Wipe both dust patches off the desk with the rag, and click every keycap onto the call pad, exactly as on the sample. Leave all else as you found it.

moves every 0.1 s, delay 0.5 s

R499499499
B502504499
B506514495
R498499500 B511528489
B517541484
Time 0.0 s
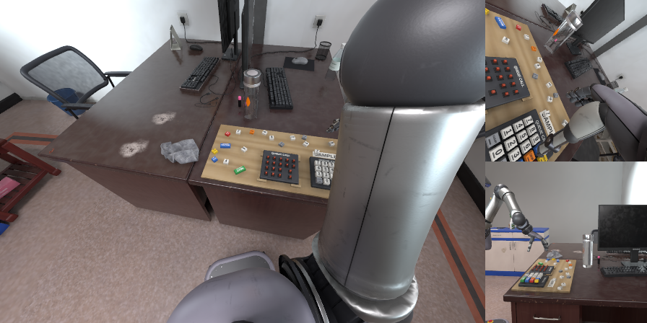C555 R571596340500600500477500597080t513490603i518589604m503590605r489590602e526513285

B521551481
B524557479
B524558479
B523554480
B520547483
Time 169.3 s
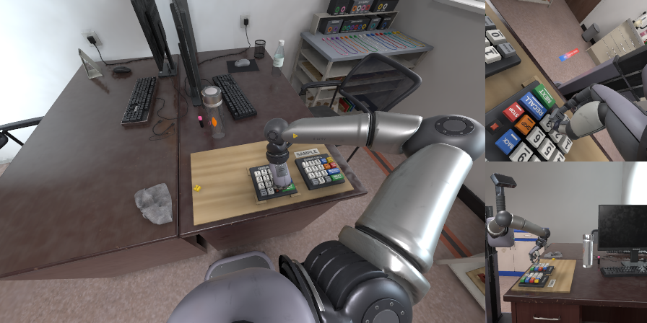C555 R527626317495598517526518405008t513523604i513551605m506537554r492535549e579552298

R500504494508503502500
R500506493511503502500
R500506494511502502500
R499508496
R499508498
R499507499
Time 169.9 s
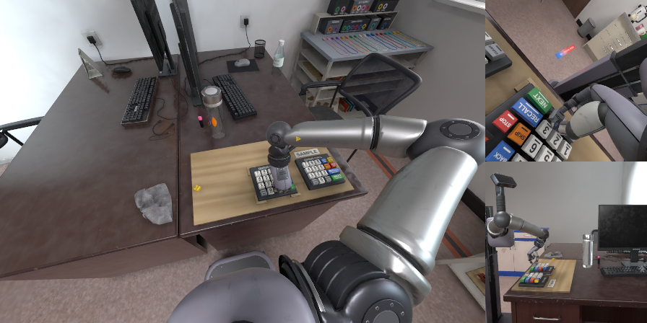C555 R527627315496598517522518404008t513523604i513551605m506537554r492535549e580552297

R499504500501500500500
hold
hold
Rt502507498r500501499
hold
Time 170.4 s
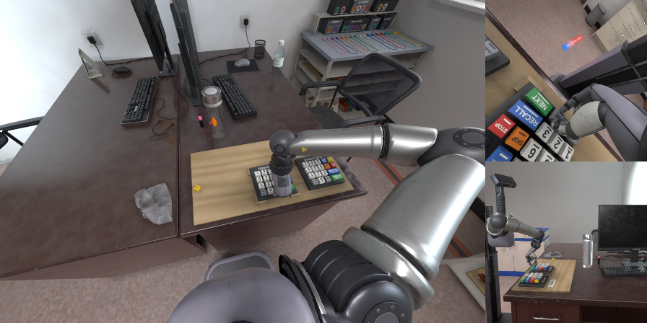C555 R527630314494596529519529406008t513523604i513551605m506537554r492535549e584554294

Rt501505499i501495499
R499499499500501500500t499502500i500498500r500499501
Rt499499500i500501500
Rt500498500i500502500
R500499500500499500500t500497500i500503500
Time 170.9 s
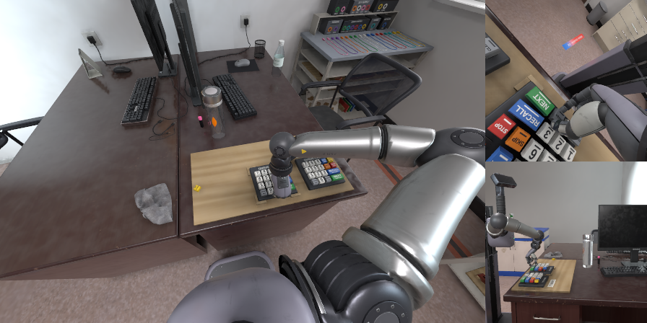C555 R527630314494595529519530407008t513523604i513551605m506537554r492535548e584554294

R500496500
R500492500
R499485499t499498500
R499480498i500502500
R499482498t500501500m500500502r500499503
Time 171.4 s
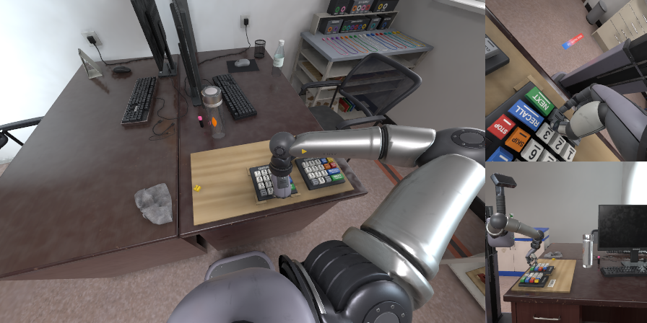C555 R527630314494595530518530406010t513522604i513553605m506537554r492535549e584554294

Ri500502500m500500505r500499505
Rr500499505
Rt500501500
Rm499500502r500500502
hold
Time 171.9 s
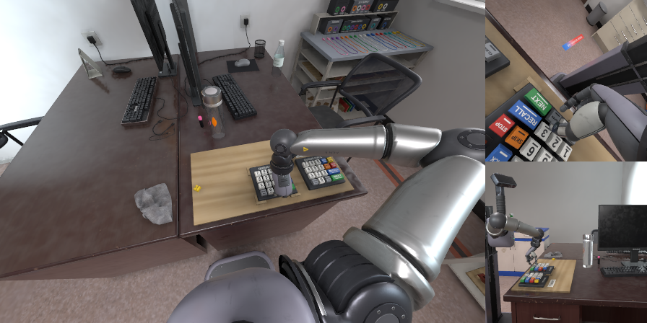C555 R527626313494595530519530407014t513520604i513555606m506537554r492535549e585553293

R497499500500501500500t500497500i500504500m500500502
R485500501499504500500t500493500i500507500m500500502
R468499502498507499500
R444500505497513499500m500500501
R424499506496517499500m500500501
R410500507496521500500
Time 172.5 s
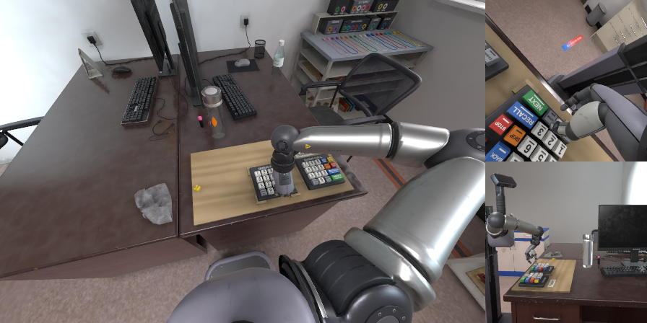C555 R527624313494595529519530407013t513521605i513557606m505537560r492534555e585552292

R404500507496522501500
R401500507496523501500
R401501507496523502500
R400507507496523502500
R403515507496522502500
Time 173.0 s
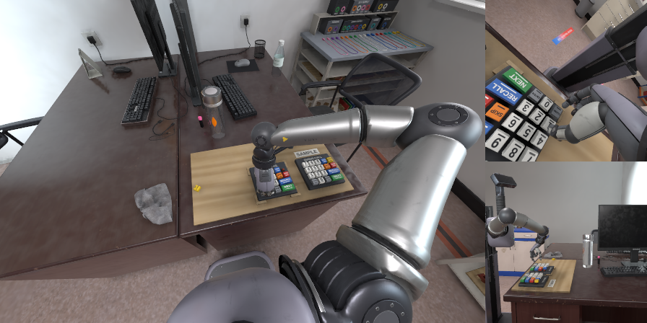C555 R511624315499596527507527404023t513515605i513564606m505537562r492534555e573547301

R415524505496520502500
R432528504497516503500
R456522502498510502500
R477513501
R491505501500502501500
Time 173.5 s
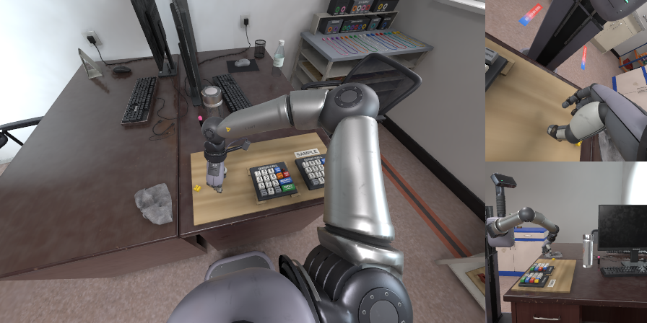C555 R475625318506598521478522405023t513514605i513564606m505537562r492534555e543547314

hold
hold
hold
R500507499500501500500t500505500i500495500
R499513498i500494500
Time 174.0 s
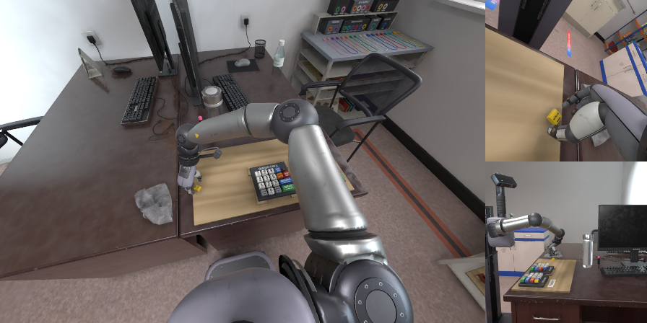C555 R454633319507598516462517409023t513514605i513564606m505537562r492534555e522556316

R499514498t500505500i500494500
Rt500505500i500494500
R500504499i500494500
Rt500504500i500494500
Rt499504500i500493500
Rt499504500i500493500
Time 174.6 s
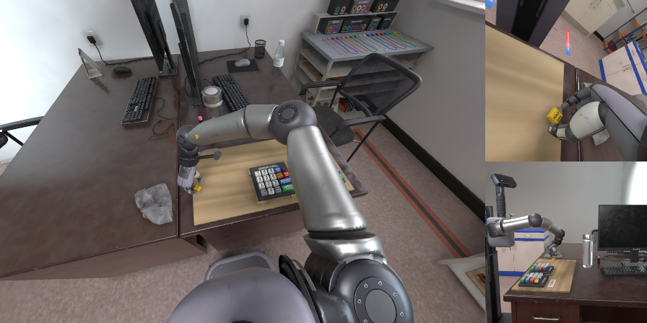C555 R453635319507599516461517410018t513518605i513560606m505537562r492534555e521557316

Rt500502499i500496498
R500501501t501507498i501492497m500500498r500500499
R500490501t501508498m500500497r500500497
R502476500500499500500t501509498
R510465501500493500500i501493498m500500497
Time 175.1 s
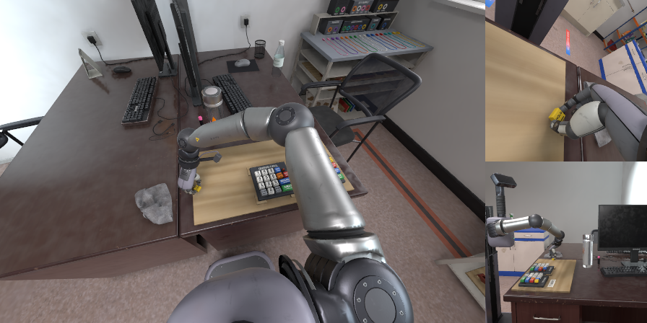C555 R453637319507599515460517410009t513523605i513553606m505537562r492534555e521559317

R522461503500484500500r500500498
R538470507500471500500
R552482510500460500500i501492498m500500497r500500498
R562492513500453500500
R566497514500450500500r500501498
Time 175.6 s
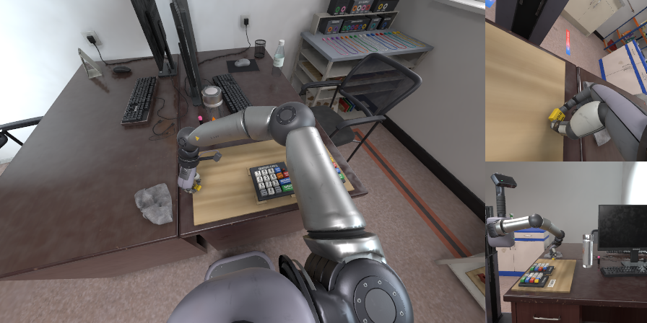C555 R454634319507599516461517410008t513523604i513551606m505537560r492534553e522556316

R568499514500449499500m500500498
R568500514500448499500
R568500514500448499500
R568499515500447499500
R568499514500447499500r500501499
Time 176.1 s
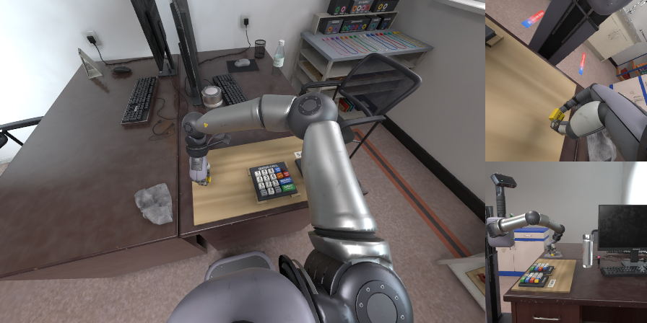C555 R470625322499598517502518402008t513523604i513551606m505537556r492534550e533553316

R568499515500448499500
R568500514500448499500
R568499515500448499500
R567500514500448499500
R565500514500449499500
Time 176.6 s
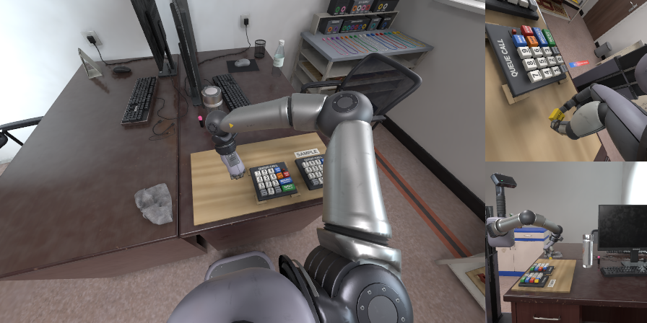C555 R493625328489598514558518421008t513523604i513551606m505537554r492535549e545551315

R556503511500455499500
R544506509500464499500
R527506505500477499500
R514504502500487499500
hold
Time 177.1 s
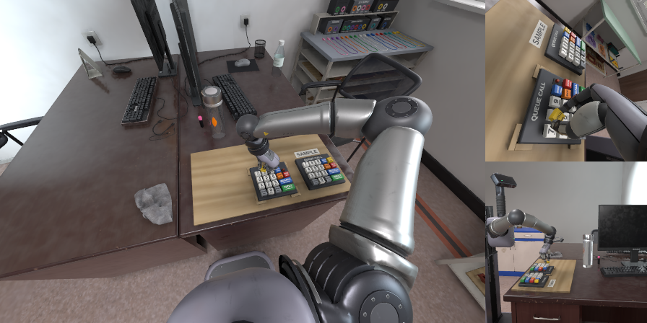C555 R521625334482598503597518483008t513523604i513551606m505537554r492536548e570550305

R501500500
hold
hold
R502501500499502504500
R504503500498504508500
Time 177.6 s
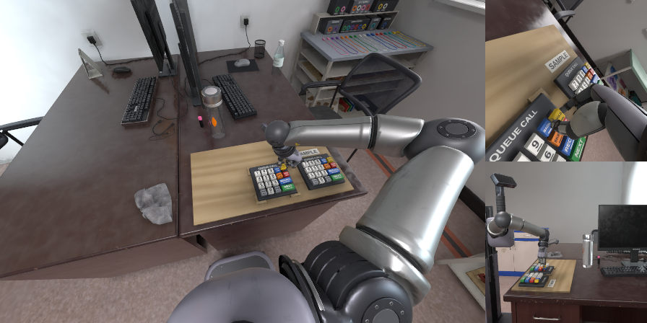C555 R535626337483598496596518520008t513523604i513551606m505537554r492536548e580553298

R505505501498504511500
R504506500498502510500
R502508500499501507500t502508498
R500509500499500504500
hold
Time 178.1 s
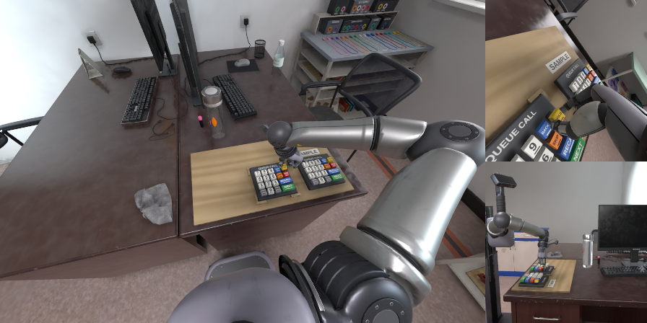C555 R536627337480598495596520521008t513523604i513551606m505537554r492536548e582554296

hold
hold
hold
R500500500500501500500t501506499i501495499
Rt500502500i500498500
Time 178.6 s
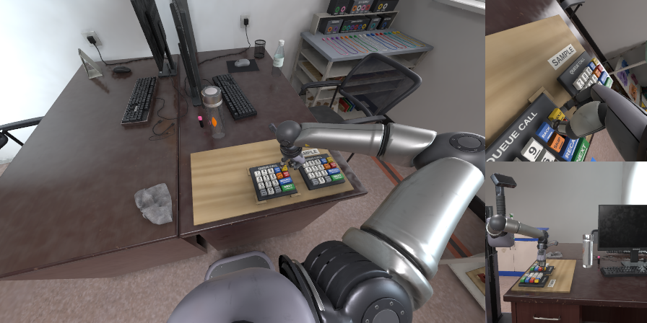C555 R537630337471595494594530519008t514524604i513551606m505537554r492536548e585556294

Rt500499500i500501500
R499499499500500500500t500498500i500502500
R499496499t500497500i499504500
R499492499t500496500e504503497
R500485500e504502496
